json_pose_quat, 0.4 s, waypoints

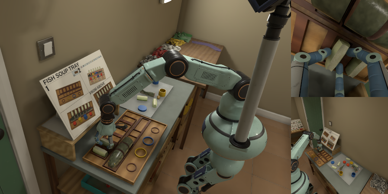R 510 371 35, 1 1 -100, 3 100 1, 37, tips 0 -29 146, 22 12 145, -22 13 146. Base. Camera 90 1057 885, 27 -78 -56, -91 -40 11
{"arm": {"position": [0.510, 0.371, 0.035], "rotation": [0.003, 0.017, 1.000, 0.003], "gripper": 0.037, "thumb": [0.000, -0.029, 0.146], "index": [0.022, 0.012, 0.145], "middle": [-0.022, 0.013, 0.146]}, "base": [0.000, 0.000, 0.000]}

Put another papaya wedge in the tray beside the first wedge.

{"arm": {"gripper": 0.047, "thumb": [0.000, -0.035, 0.147], "index": [0.028, 0.015, 0.146], "middle": [-0.027, 0.016, 0.146]}}
